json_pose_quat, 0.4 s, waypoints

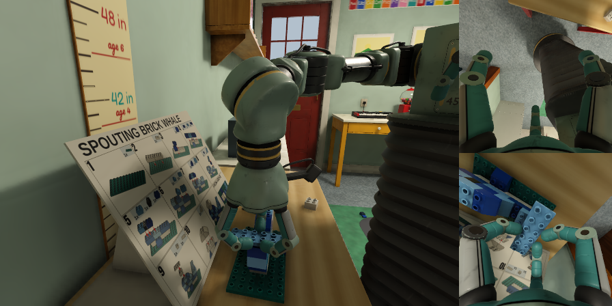R 615 -53 86, -8 -8 -99, 64 76 -12, 28, tips 0 -32 133, 13 11 129, -13 11 129. L 345 113 325, 0 0 -100, 10 -100 0, 142, tips 0 82 147, 71 -41 147, -71 -41 147. Base. Camera 806 230 334, -43 -86 -27, -90 44 0
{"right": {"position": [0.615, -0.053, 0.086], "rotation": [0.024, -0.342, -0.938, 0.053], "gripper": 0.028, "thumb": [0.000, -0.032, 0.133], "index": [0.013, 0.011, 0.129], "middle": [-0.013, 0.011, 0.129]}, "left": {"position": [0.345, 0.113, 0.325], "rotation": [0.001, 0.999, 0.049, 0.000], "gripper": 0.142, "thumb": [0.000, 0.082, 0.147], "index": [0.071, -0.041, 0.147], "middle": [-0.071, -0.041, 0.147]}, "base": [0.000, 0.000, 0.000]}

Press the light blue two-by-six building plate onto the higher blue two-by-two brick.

{"right": {"position": [0.616, -0.052, 0.077], "rotation": [0.036, -0.338, -0.936, 0.094], "gripper": 0.008, "thumb": [0.000, -0.019, 0.128], "index": [0.007, 0.004, 0.125], "middle": [-0.007, 0.004, 0.125]}, "left": {"rotation": [0.001, 0.999, 0.046, -0.003]}}
